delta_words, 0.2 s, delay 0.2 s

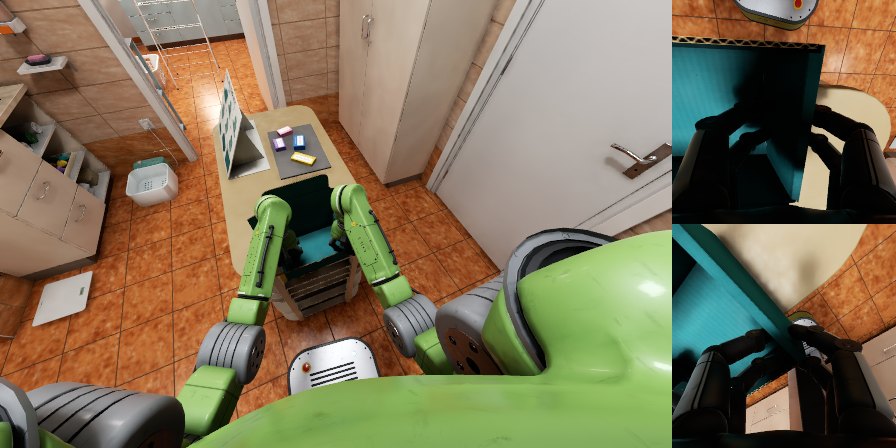R 33 687 352, 0 100 0, 96 0 -27, 9, tips 18 -13 142, 18 12 143, -18 14 143, -18 -8 141. L -174 709 325, -6 100 -3, -91 -7 -40, 30, tips 19 24 145, 18 -22 144, -18 -22 145, -18 23 145. Base. Head -14 57. Camera 1600, 0 84 54, 100 0 0

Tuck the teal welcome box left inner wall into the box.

R right 0 tipaway 0 close 9t501518490i499473484m499472483r499522487 L left 5 down 5 near 3 tipaway 3 tipright 7 close 24t500488497i500513498m500513497r500485496 B500500500
